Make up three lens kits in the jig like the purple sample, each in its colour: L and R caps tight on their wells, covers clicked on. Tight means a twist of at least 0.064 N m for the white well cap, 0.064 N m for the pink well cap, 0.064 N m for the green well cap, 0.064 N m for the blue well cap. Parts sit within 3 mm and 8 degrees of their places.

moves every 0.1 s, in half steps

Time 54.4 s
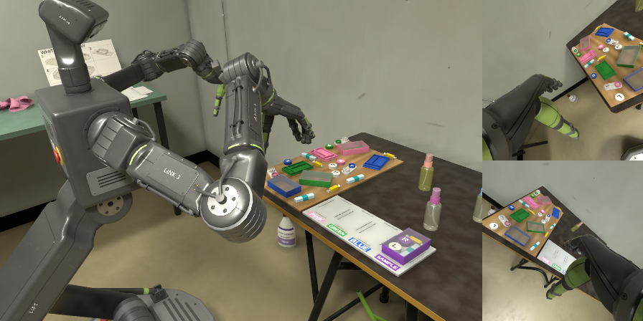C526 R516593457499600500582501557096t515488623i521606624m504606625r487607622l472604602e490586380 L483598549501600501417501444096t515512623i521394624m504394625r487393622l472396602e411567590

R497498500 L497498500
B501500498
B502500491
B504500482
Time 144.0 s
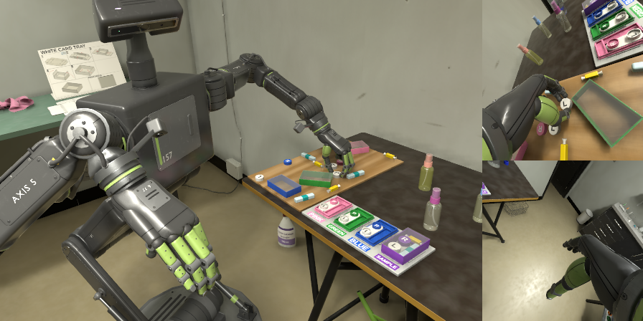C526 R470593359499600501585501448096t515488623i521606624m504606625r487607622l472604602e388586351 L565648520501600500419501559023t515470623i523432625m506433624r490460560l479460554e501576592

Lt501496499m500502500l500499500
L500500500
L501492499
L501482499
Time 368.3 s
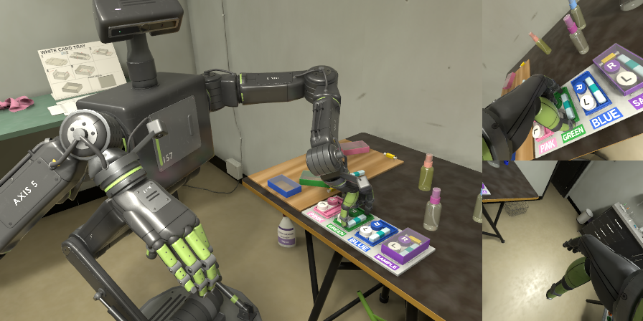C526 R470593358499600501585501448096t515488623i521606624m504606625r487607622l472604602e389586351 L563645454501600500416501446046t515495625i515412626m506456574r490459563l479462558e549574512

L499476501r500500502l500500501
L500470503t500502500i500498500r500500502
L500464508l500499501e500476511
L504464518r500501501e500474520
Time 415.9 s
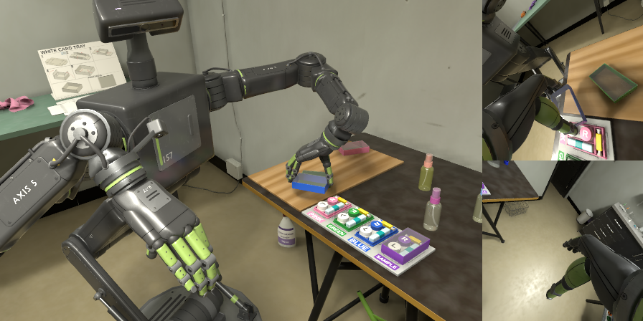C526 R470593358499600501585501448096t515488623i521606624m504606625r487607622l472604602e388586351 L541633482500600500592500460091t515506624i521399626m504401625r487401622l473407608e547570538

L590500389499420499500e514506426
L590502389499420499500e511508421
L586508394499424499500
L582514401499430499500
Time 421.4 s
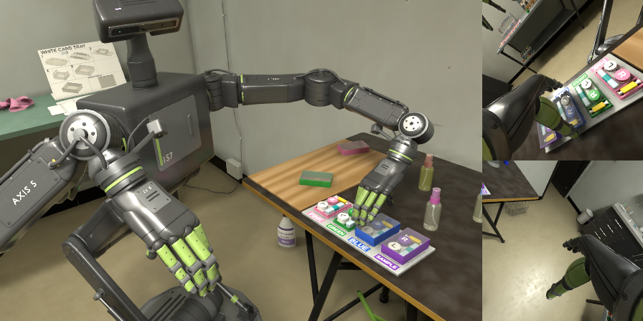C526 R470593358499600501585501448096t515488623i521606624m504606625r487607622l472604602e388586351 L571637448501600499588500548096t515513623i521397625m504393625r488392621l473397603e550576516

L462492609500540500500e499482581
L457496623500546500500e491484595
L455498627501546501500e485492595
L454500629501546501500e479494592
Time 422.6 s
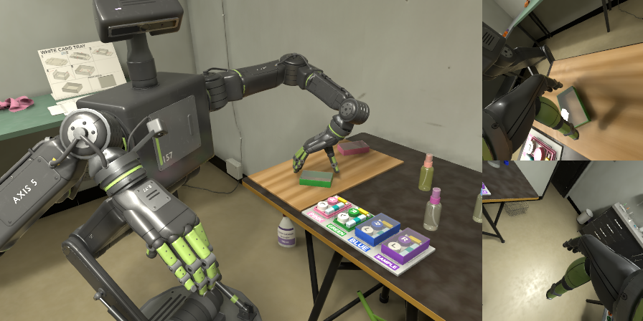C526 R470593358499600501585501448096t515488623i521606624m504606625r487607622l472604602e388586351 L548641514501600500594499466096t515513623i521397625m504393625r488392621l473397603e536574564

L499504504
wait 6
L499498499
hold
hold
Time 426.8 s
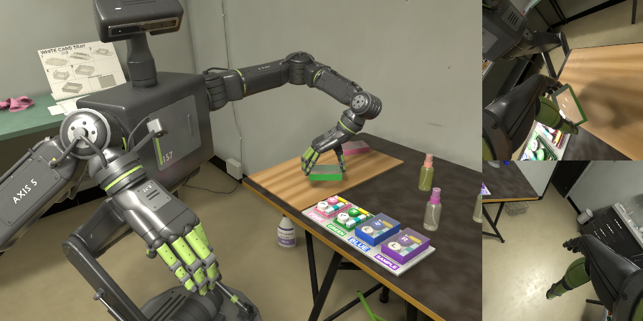C526 R470593358499600501585501448096t515488623i521606624m504606625r487607622l472604602e388586351 L551634500501600500599499487092t515507625i521400626m504400625r487400622l472403606e540571556

L531498381500444500500e532498428
L529500380499442499500e527496431
L531504384499444499500e522500432
L529510394497450500500
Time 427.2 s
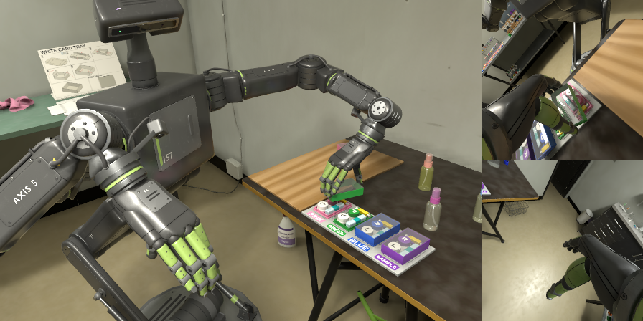C526 R470593358499600501585501448096t515488623i521606624m504606625r487607622l472604602e388586351 L559634472500600501594499533092t515507625i521400626m504400625r487400622l472403606e547571540

L524516414497458500500
L517518435499468499500
L510518462499480499500
L504518482499490499500t499490502r501502500
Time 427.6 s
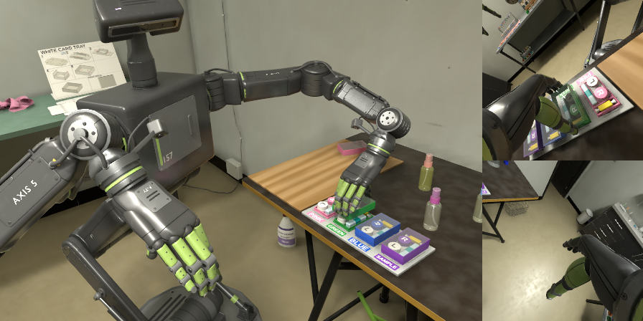C526 R470593358499600501585501448096t515488623i521606624m504606625r487607622l472604602e388586351 L562638459500600500586500552092t515507625i521400626m504400625r487400622l472403606e549574531

L501512496
L500504500
L500502503499500499500
hold
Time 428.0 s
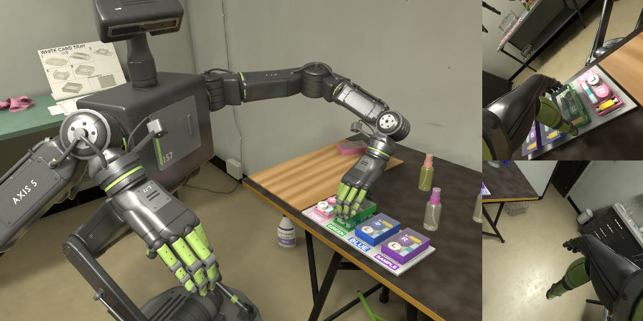C526 R470593358499600501585501448096t515488623i521606624m504606625r487607622l472604602e388586351 L562640459501600500585500552093t515508624i521400626m504400625r488400621l472403606e549575531

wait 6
L497496503
hold
hold
hold
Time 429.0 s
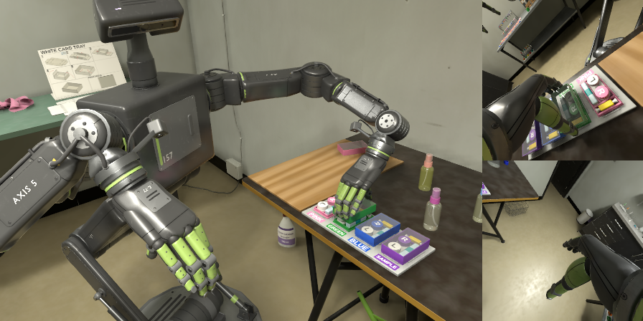C526 R470593358499600501585501448096t515488623i521606624m504606625r487607622l472604602e388586351 L562640459501600499585500552094t515508624i521400625m504400625r488400621l472403606e549575531

L499504501i500504501r500503501
L499510501
L499514501
L500516503
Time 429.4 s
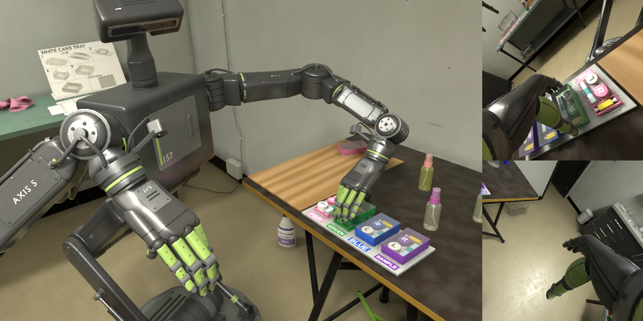C526 R470593358499600501585501448096t515488623i521606624m504606625r487607622l472604602e388586351 L562642459501600500585500552094t515508624i521399625m504400625r487400622l472403606e549576531

L500516503
L499512501
L499508501e501500496
L499506501e500494497
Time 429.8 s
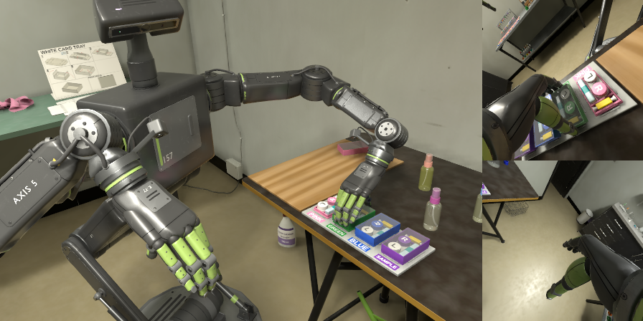C526 R470593358499600501585501448096t515488623i521606624m504606625r487607622l472604602e388586351 L562645459501600499585500552094t515508624i521399625m504400625r487400622l472403606e549577531

Lt500488502m501504501r500502500e501498496
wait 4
Lt500494501i500502500m500502500r500502500
Lt500501500i499500500m500501500r500501500
Lt500502500i500498500m500498500r500498500l500498499
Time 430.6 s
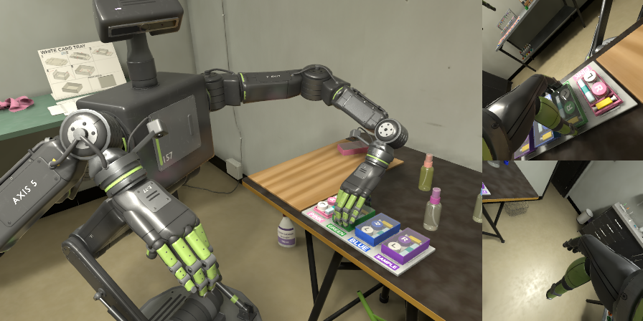C526 R470593358499600501585501448096t515488623i521606624m504606625r487607622l472604602e388586351 L562645459501600499585500552095t515509624i521399625m504399625r487399621l472403606e549577530

Lt500503499i500496499m500495500r500496500l500496498
Lr500496500
Lm500498500r500497500l500498499
Lt500501500
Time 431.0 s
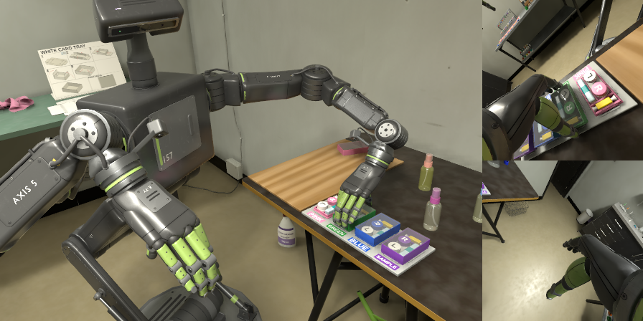C526 R470593358499600501585501448096t515488623i521606624m504606625r487607622l472604602e388586351 L562646459501600500585500552096t515512623i521397625m504395625r487395621l472400604e549577530

Li500497499
Li501496499
Li501495498
L499494501i500498499r500499500l500498499
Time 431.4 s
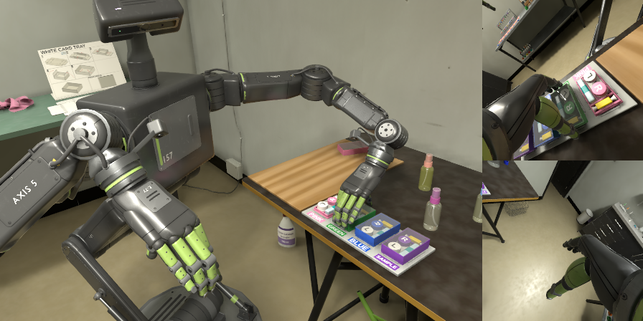C526 R470593358499600501585501448096t515488623i521606624m504606625r487607622l472604602e388586351 L562646459501600500585500552096t515513623i521394624m504395626r487395621l472399604e549577530

L499488501l500497498
L499478501i500501501
L500468500t500499501m500499500
L501462504500498500500t500501500i500499500m500498500r500499500l499496498
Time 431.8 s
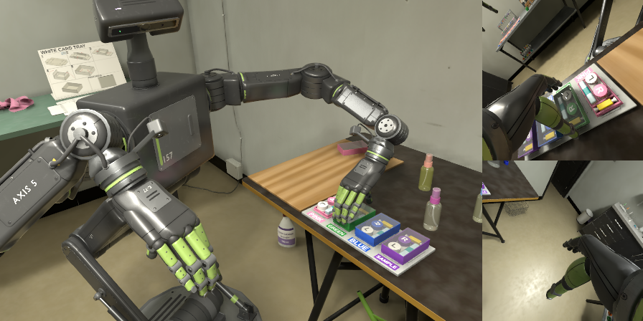C526 R470593358499600501585501448096t515488623i521606624m504606625r487607622l472604602e388586351 L562643459501600500585500552096t515513623i521394624m504395626r487394621l473399604e549575531

L503462511500494500500
L507468532500478500500m500499499
L514474559500456500500m500499499
L523484590500434500500e460486620
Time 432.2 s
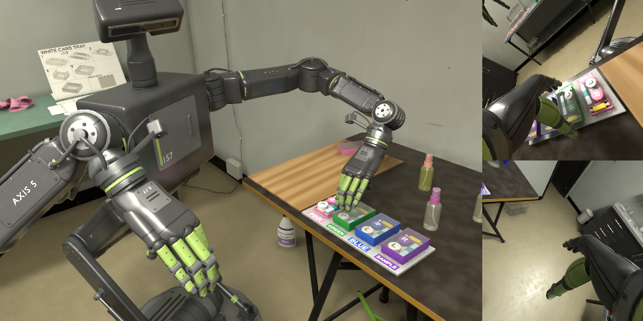C526 R470593358499600501585501448096t515488623i521606624m504606625r487607622l472604602e388586351 L564635465501600500575499566096t515513623i521393624m504393625r487392621l472395602e546573541

L530492617499414499500e438488642
L533498634499402499500
L533498637499400501500
L533498637499398501500
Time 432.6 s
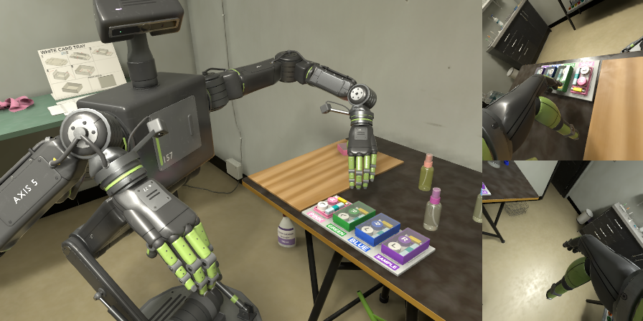C526 R470593359499600501585501448096t515488623i521606624m504606625r487607622l472604602e389586351 L571634492502600500517500599096t515513623i521393624m504393625r487392621l472395602e530573571

L533500637500398500500
L535498636500398500500
L536498634500398500500
L536498637500398500500
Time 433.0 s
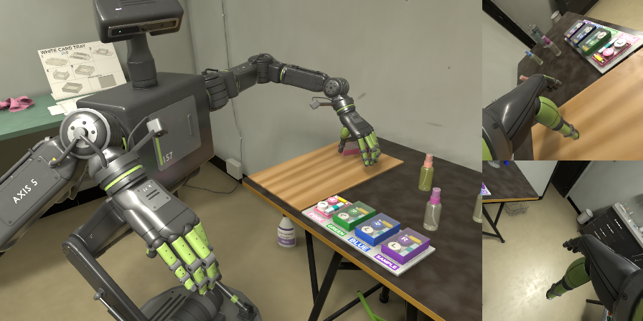C526 R470593359499600501585501448096t515488623i521606624m504606625r487607622l472604602e389586351 L577634518502600500452501588096t515513623i521393624m504393625r487392621l472395602e508577589

L536500634501398501500e435514529
L535506633501398501500e449514520
L536512626500404500500e469506511
L530520612500416500500e487500504
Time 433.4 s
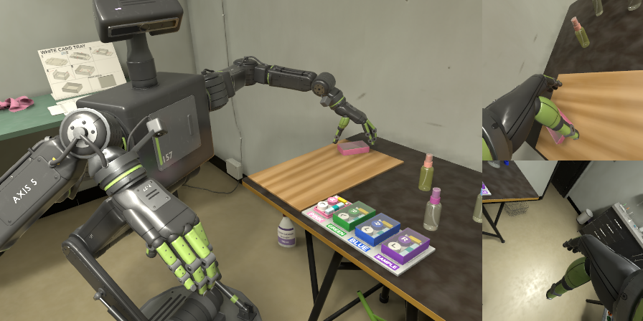C526 R470593359499600501585501448096t515488623i521606624m504606625r487607622l472604602e388586351 L586636550501600499403501523096t515513623i521393624m504393625r487392621l471395602e496580594

L526524588501432501500e500500500
L517522559501454501500e508500497
L510516532503474500500e508498497
L504510513503488500500e504500499
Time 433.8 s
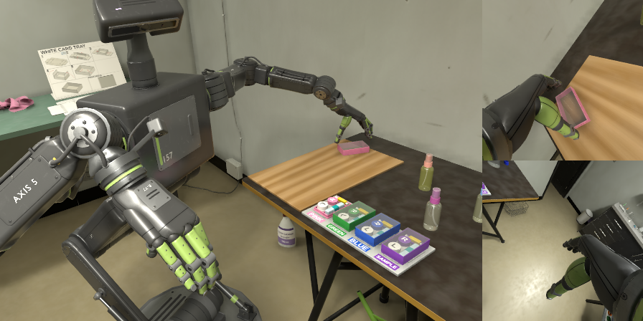C526 R470593359499600500585501448096t515488623i521606624m504606625r487607622l472604602e389586351 L590640564501600500401501486096t515513623i521393624m504393625r487392621l471395602e496579594

L501504501
hold
hold
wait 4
L501498496
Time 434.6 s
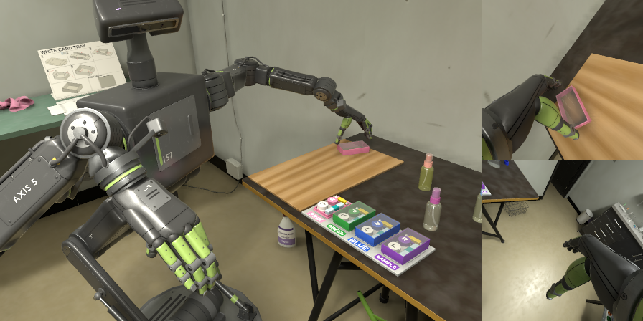C526 R470593359499600500585501448096t515488623i521606624m504606625r487607622l472604602e389586351 L590641565501600500401501485096t515513623i521393624m504393625r487392621l471395602e497580594

hold
L500498497
hold
hold
L500504497
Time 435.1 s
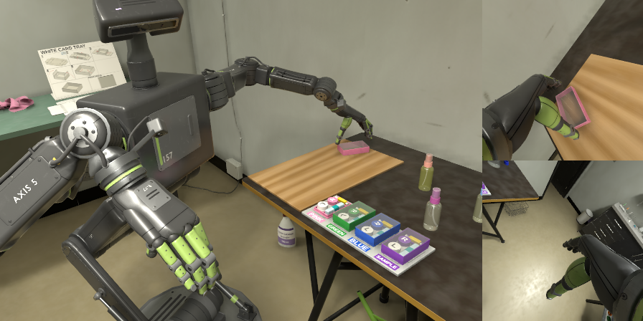C526 R470593359499600500585501448096t515488623i521606624m504606625r487607622l472604602e389586351 L590641564501600500401501485096t515513623i521393624m504393625r487392621l471395602e497580593

L500510497
L500516497
L499520499t500499500i500501500r500502500l500502501
L499518499t500495501i500503501m500501500
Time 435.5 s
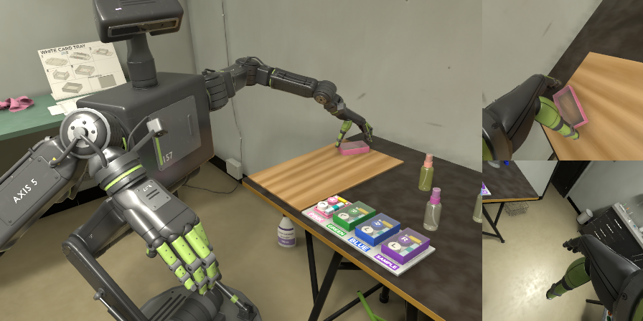C526 R470593359499600501585501448096t515488623i521606624m504606625r487607622l472604602e389586351 L590644564501600500401501485096t515513623i521394624m504393625r487393621l472396602e498579593

L500512500t500498501i500502501m500503501
Lt500496501i500503501m500504501
Lt500501500i500501500m500502500l501500500
hold
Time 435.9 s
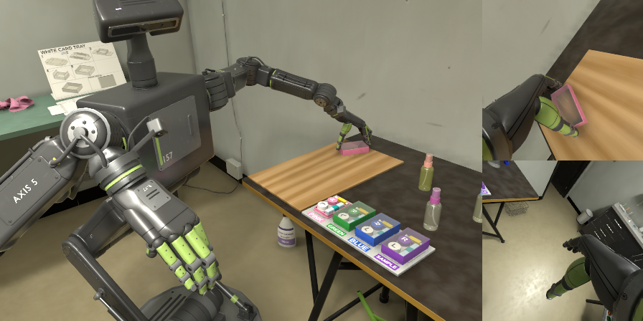C526 R470593359499600500585501448096t515488623i521606624m504606625r487607622l472604602e389586351 L590646564501600500401501485096t515510624i521398625m504396625r487395621l472397603e498579593

Lt500497501m500505500r500506500
hold
Lt500501500m500506500r500506500l500501501
Lm500505500r500506500
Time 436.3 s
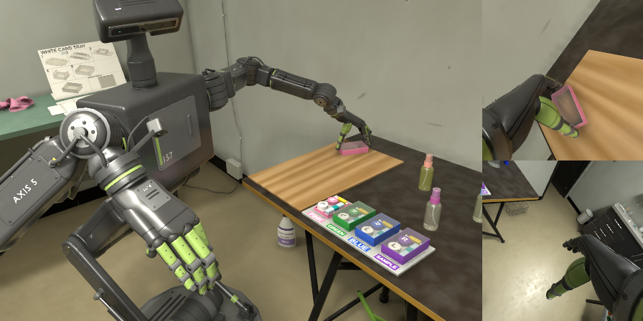C526 R470593359499600500585501448096t515488623i521606624m504606625r487607622l472604602e389586351 L590646564501600500401501485096t515511623i521399626m504400625r487400621l472397603e498579593

Lt500496501m499500500r500503500l500503502
Lt500489503i500499500m500499500l500505503
Lt500484503i500501500m500499500
Lt500484503i500503501m500503500r500503501
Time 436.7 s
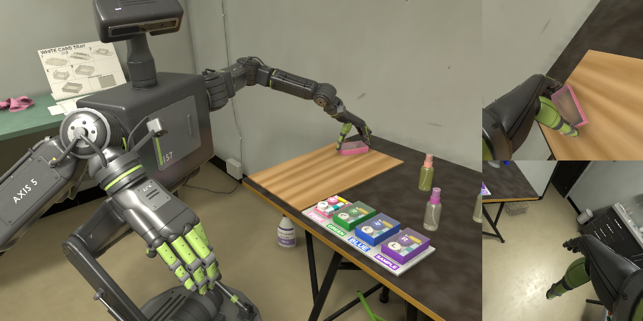C526 R470593359499600500585501448096t515488623i521606624m504606625r487607622l472604602e389586351 L590646564501600500401501485094t515509624i521399626m504400625r487401621l472403606e498579593

Lt499487502i500505501m500505500
Lm500506500
Li500506502r501504501
hold
hold
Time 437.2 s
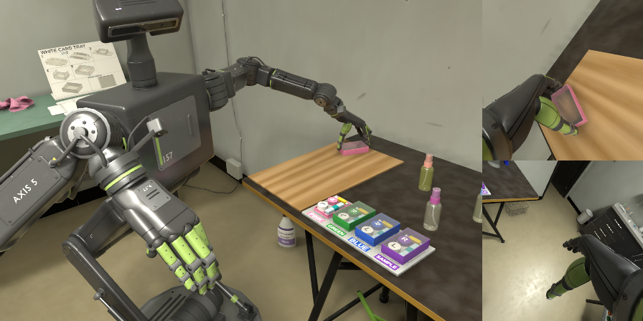C526 R470593359499600500585501448096t515488623i521606624m504606625r487607622l472604602e389586351 L590646564501600500401501485091t515507624i521400626m504401625r488401622l473404607e498579593

L499490499
L500480497
L497468492
L493456482499498501500
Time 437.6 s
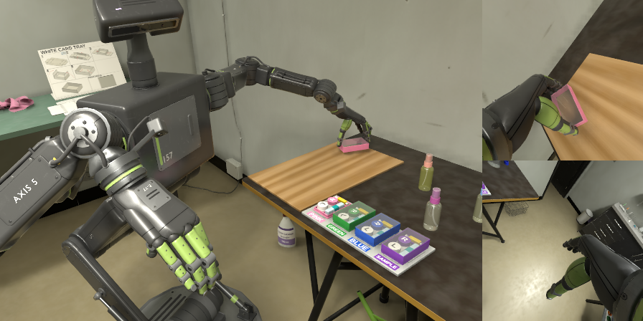C526 R470593359499600500585501448096t515488623i521606624m504606625r487607622l472604602e389586351 L590642563501600500401501485091t515507624i521400626m504401625r488402622l473404607e497579593

L481452456499494501500
L471454427500492500500
L458464394501488501500e527498490
L450474374501484501500e549498479
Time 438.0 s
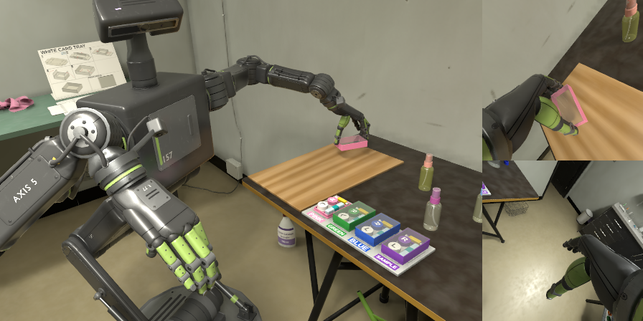C526 R470593359499600500585501448096t515488623i521606624m504606625r487607622l472604602e389586351 L584633549501600500402501479091t515507624i521400626m504401625r488402622l473404607e500579593

L446486364500482500500
L444494363500482500500
L441500363500484500500
L443500362500484500500
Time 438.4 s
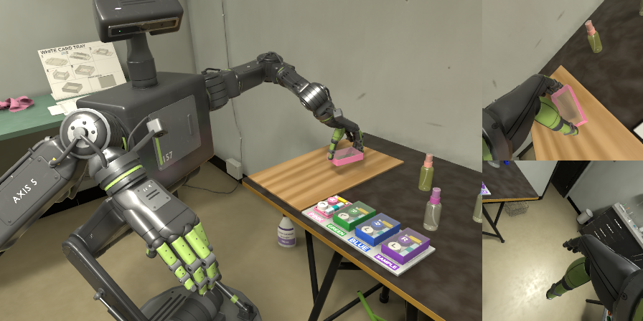C526 R470593359499600500585501448096t515488623i521606624m504606625r487607622l472604602e388586351 L572632520502600500406502466091t515507624i521400626m504401625r488402622l473404607e518575582

L444502363500482500500
L446502364500482500500e611474365
L446510370499482501500e594482351
L449516379499484501500e573496353
